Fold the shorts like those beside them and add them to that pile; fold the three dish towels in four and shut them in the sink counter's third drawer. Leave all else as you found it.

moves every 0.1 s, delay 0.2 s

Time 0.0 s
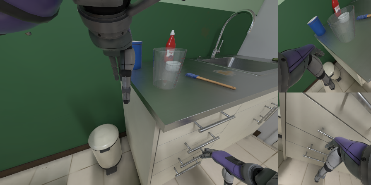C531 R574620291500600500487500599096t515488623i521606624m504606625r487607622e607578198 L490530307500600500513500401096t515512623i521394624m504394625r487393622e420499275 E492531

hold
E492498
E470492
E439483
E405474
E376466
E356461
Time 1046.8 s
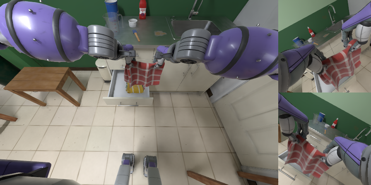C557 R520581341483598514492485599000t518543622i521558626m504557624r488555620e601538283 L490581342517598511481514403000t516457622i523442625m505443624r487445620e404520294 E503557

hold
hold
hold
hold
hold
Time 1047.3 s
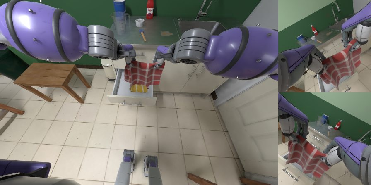C557 R520581341483598514492485599000t518543622i521558626m504557624r488555620e601538283 L490581342517598510481514403000t516457622i523442625m505443624r487445620e405520295 E503557

hold
hold
hold
hold
hold
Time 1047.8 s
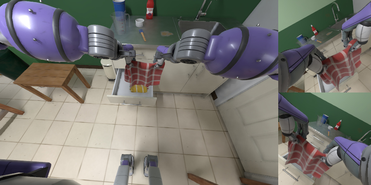C557 R520581341483598514492485599000t518543622i521558626m504557624r488555620e601538283 L490581342517598511481514403000t516457622i523442625m505443624r487445620e405520295 E503557

hold
hold
B501500500
B509505499
B522513498
B534520498
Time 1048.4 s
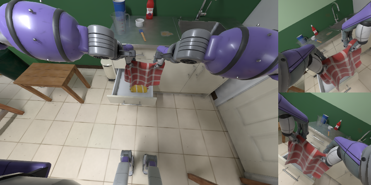C557 R520581341483598514492485598000t518543622i521558626m504557624r488555620e601538284 L490581343517598511481514403000t516457622i523442625m505443624r487445620e405520296 E503557

B540523498
B538521498
B526515498
hold
hold
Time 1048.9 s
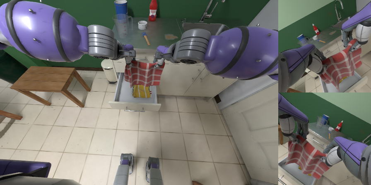C557 R520582340484598513492485599000t518543622i521558626m504557624r488555620e602538281 L490582342517598510481513403000t516457622i523442625m505443624r487445620e406519294 E503557

hold
hold
hold
hold
hold
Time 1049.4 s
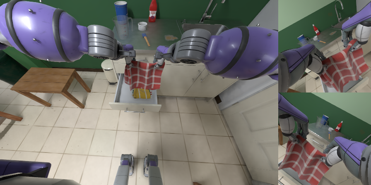C557 R520581341483598514492485599000t518543622i521558626m504557624r488555620e602538282 L490581342517598510481514403000t516457622i523442625m505443624r487445620e405520295 E503557

hold
hold
hold
hold
hold
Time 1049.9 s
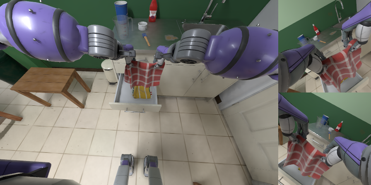C557 R520581341483598514492485599000t518543622i521558626m504557624r488555620e601538282 L490581342517598510481514403000t516457622i523442625m505443624r487445620e405520295 E503557

hold
hold
hold
hold
hold
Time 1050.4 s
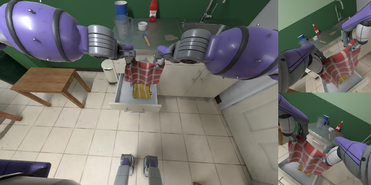C557 R520581341483598514492485599000t518543622i521558626m504557624r488555620e601538283 L490581342517598510481514403000t516457622i523442625m505443624r487445620e405520295 E503557

hold
R500501507 L500501507
R500501514 L500501514
R499502517 L499502517
R500502517 L499502517
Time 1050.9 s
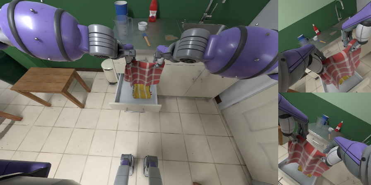C557 R520582344483598514492485599000t518543622i521558626m504557624r488555620e600538284 L490582345517598510481514403000t516457622i523442625m505443624r487445620e406520296 E503557

R500502517 L499502517
R500501517 L500501517
R500502516500500500500 L500501517
R499502515 L500501515e505498503
R499501510 L499501510500499500500
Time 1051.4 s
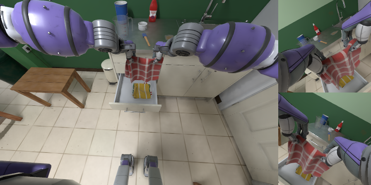C557 R520583352483598513492485599000t518543622i521558626m504557624r488555620e597539286 L490583354517598510481513403000t516457622i523442625m505443624r487445620e408521297 E503557

hold
hold
hold
hold
hold
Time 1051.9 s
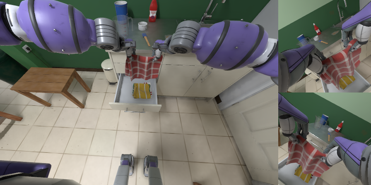C557 R519583355483598513492485599000t518543622i521558626m504557624r488555620e596539287 L489583357517598510482513403000t516457622i523442625m505443624r487445620e409520298 E503557

hold
hold
hold
R500501500 L500501500
R500505500499500500500e501507501 L500505500e498511501
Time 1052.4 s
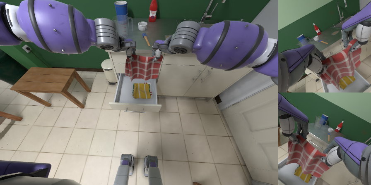C557 R519583355483598513492485599000t518543622i521558626m504557624r488555620e596539287 L489583357517598510482513403000t516457622i523442625m505443624r487445620e409520298 E503557

R500510500e501517501 L500509500e496523502
R500514500e501527502 L500514499499500500500e494531503
R500515500e501530502 L500515500e495533503
R500520499e501534503 L500520500e495537504
R500519500500500500500e501535503 L500520500500500500500e496538504
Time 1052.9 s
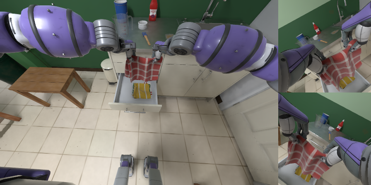C557 R519584352483598512492486599000t518543622i521558626m504557624r488555620e596543285 L489584353517598509482512402000t516457622i523442625m505443624r487445620e407526296 E503557

R500525500e500539503 L500525499e496541503
R500526500e499539502 L500526500e497541503
R500524500e500535502 L500524501e498538502
R500522500e500532502 L500522500e498535502
R500521500e499531502 L500521500e498532502
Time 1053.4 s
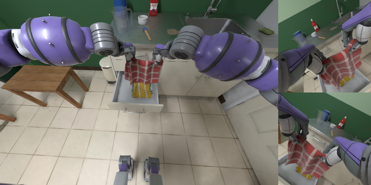C557 R519584347483598512492487599000t518543622i521558626m504557624r488555620e596550282 L489584349517598509482512402000t516457622i523442625m505443624r487445620e405535294 E503557

R500520500e499529502 L500520500e499530502
R500521500e499529502 L500521500e499531502
R500521501e499529502 L500521500e499531501
R500521501e499529501 L500521500e499530501
R500521500e499529500 L500522500e500530501
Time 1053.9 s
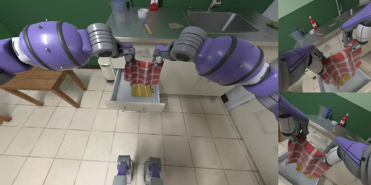C557 R519583344483598512492486599000t518543622i521558626m504557624r488555620e596553279 L489583346517598509482512402000t516457622i523442625m505443624r487445620e405539291 E503557

R500521499e499527500 L500521500e500528501
R500520500e499525501 L500520500e500527501
R500519501e499525501 L500519500e500526501
R500520500e499526501 L500520501e500526501
R500520500e499525501 L500520501e500526501
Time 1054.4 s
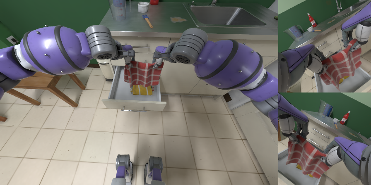C557 R519583342483598512492487599000t518543622i521558626m504557624r488555620e595557277 L489583344517598509482512402000t516457622i523442625m505443624r487445620e404544290 E503557

R500519500e499524501 L500519500e500526501
R500520500e499525501 L500520500e500527501
R500520500e499526501 L500520500e500527501
R500522500e499527501 L501522500e500528501
R499521500e499527501 L500521500e500528502
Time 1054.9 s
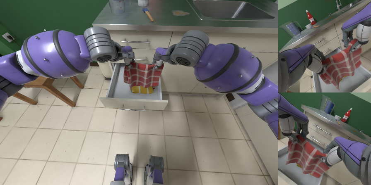C557 R519583340483598512492486599000t518543622i521558626m504557624r488555620e594560276 L489583341517598509482512402000t516457622i523442625m505443624r487445620e404548288 E503557

R500522501e499528502 L500522500e500529502
R500522500e499528502 L500522501e500529502
R500522500e499528502 L500522500e501530502
R500521500e498528502 L500521500e501529502
R500521500e498528502 L500521500e501529502
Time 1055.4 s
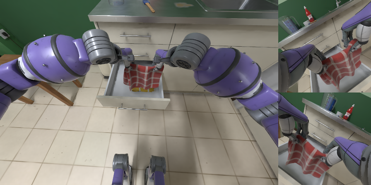C557 R519583337483598512492486599000t518543622i521558626m504557624r488555620e593563273 L488583338517598509482512402000t516457622i523442625m505443624r487445620e404551286 E503557

R500520500e499527503 L500520500e501529503
R500520501e499528503 L500520500e501529503
R500520501e498529503 L501520500e501530503
R500521500e498530503 L500521500e502531503
R500520500e498529504 L500520500e501531503
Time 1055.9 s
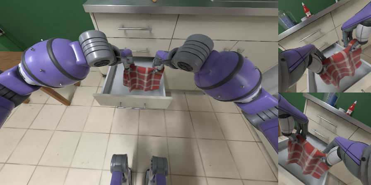C557 R519582333483598512492486599000t518543622i521558626m504557624r488555620e592567271 L488582335517598509482512402000t516457622i523442625m505443624r487445620e405555284 E503557

R500520500e497530504 L500520500e502532503
R500519500e496531504 L500519500501500500500e503532503
R500516499501500500500e496530505 L500517500e503531504
R500512499e496527507 L500512500e504528506
R500508500e495520505 L500508500e505523504
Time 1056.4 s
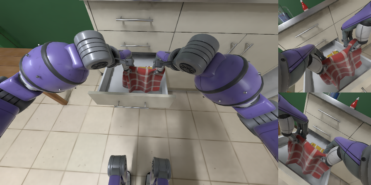C557 R518580329483598513492486599000t518543622i521558626m504557624r488555620e590570269 L488580331517598510482513403000t516457622i523442625m505443624r487445620e406559281 E503557

R500504501e495513502 L500504500e505516500
Re496506499 Le503509498
R499501499
L500501500
R500501500
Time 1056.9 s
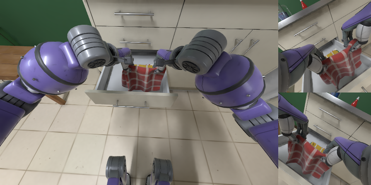C557 R518577328483598513492485599000t518543622i521558626m504557624r488555620e588572269 L488577329517598510482513403000t516457622i523442625m505443624r487445620e407562281 E503557

hold
hold
hold
hold
hold
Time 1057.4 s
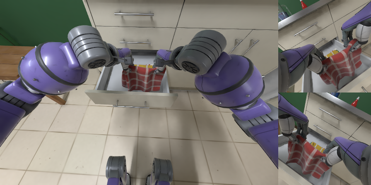C557 R518577328483598513492486599000t518543622i521558626m504557624r488555620e588572269 L488577329517598510482513403000t516457622i523442625m505443624r487445620e408562281 E503557

R500507503 L500507503
R500514506 L500513506
R501517508 L501517508
R501516508 L501517508
R501516508501500500500 L500517508
R500515508 L500515508
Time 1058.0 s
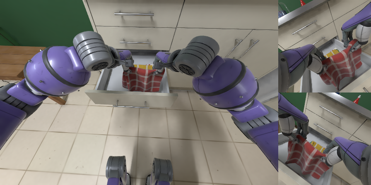C557 R518583331483598513492486599000t518543622i521558626m504557624r488555620e588574267 L488584332517598510482513403000t516457622i523442625m505443624r487445620e408565279 E503557

R500511511 L501510511
R500506513 L501506513
R501503515 L500503514
R501502515 L500503515
R501502515 L501502515
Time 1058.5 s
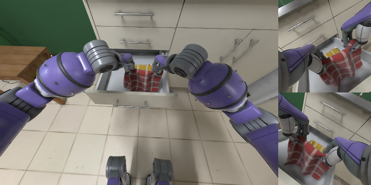C557 R519588336483598513492485599000t518543622i521558626m504557624r488555620e587575267 L488588338517598510482513403000t516457622i523442625m505443624r487445620e409566279 E503557

R501503514 L501502515
R501503514 L501502514
R501503514 L500502514e503497505
R500501515 L500502514e503496505
R500500514 L500501514
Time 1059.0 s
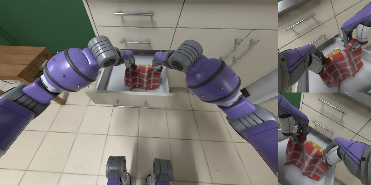C557 R519590344483598513492485599000t518543622i521558626m504557624r488555620e584574270 L489589345517598510482513403000t516457622i523442625m505443624r487445620e412565281 E503557

R501500513 L501500513
R501500514 L501500514
R501500514 L501500514
R501500514 L501500514
R501500514 L501500514
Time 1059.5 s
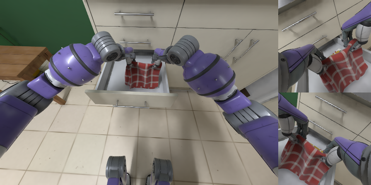C557 R519590351483598513492485599000t518543622i521558626m504557624r488555620e582573273 L489590353517598510482513403000t516457622i523442625m505443624r487445620e415564284 E503557

R501500512 L500500512
R500500508 L500500508
hold
hold
hold
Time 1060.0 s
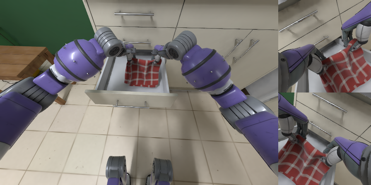C557 R520590357483598513492485599000t518543622i521558626m504557624r488555620e580572275 L489590358517598510482513403000t516457622i523442625m505443624r487445620e417563286 E503557

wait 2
R501498504 L501498505
R502496509 L501496510
R502494512e498491508 L502494512
R502495512 L502495512
R502501512 L502501511
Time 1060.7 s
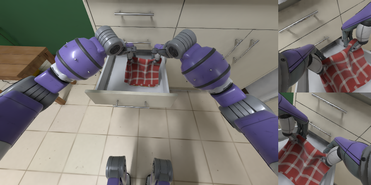C557 R520589359483598514492485598000t518543622i521558626m504557624r488555620e579570277 L490589361517598510482513403000t516457622i523442625m505443624r487445620e419562288 E503557

R501508512 L501508511
R501511511 L501511511501500500500
R501511510 L501511510
R502511510 L501511511
R502511511 L501511511
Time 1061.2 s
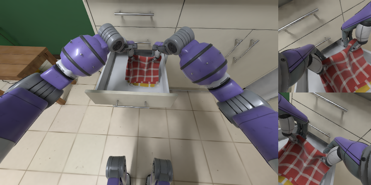C557 R521592366483598513492485599000t518543622i521558626m504557624r488555620e577569279 L491592368517598511482514403000t516457622i523442625m505443624r487445620e423563289 E503557

R501513511 L502513511
R501514511 L501514511
R501515511 L501515511
R501515511 L501516511e508500503
R501515511 L501516511
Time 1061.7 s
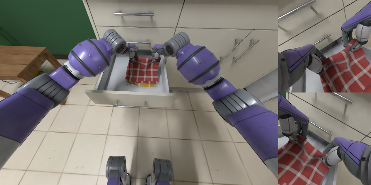C557 R522598371483598513492485599000t518543622i521558626m504557624r488555620e573570280 L491598373517598511482514403000t516457622i523442625m505443624r487445620e427564290 E503557

R501515511 L501514511
R501515510500500500500 L501514510500500500500
R501514509499500500500 L500514509499500500500
R501513508 L501513508499500500500
R501513508499500500500 L501513508499499500500
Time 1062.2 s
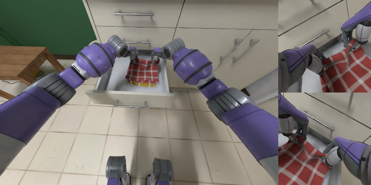C557 R522606377483598513491486599000t518543622i521558626m504557624r488555620e569570282 L492606379517598510482513403000t516457622i523442625m505443624r487445620e432564291 E503557

R500513508498500500500 L501513508498499501500
R501512507 L500512507
R500508504 L501508505
L500504501500500500500
L500500500
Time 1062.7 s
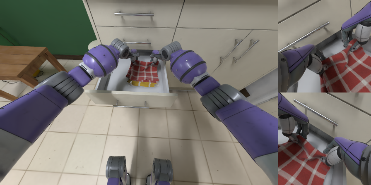C557 R522613381483598510491488599000t518543622i521558626m504557624r488555620e564569284 L492613383516598507482510402000t516457622i523442625m505443624r487445620e438564293 E503557

hold
hold
R500505501501500500500 L500504500501500500500
R500508501 L500508501t502478490i497516494m500507497
R500507501501500500500t500516493i499485494m500495498r500501501 L500508501501500499500t501485494i498512496m500505498r501500500
R500502502t498502499i500494498m500499500r500504501 L500502502t500499500i499504499m499500500r500496501
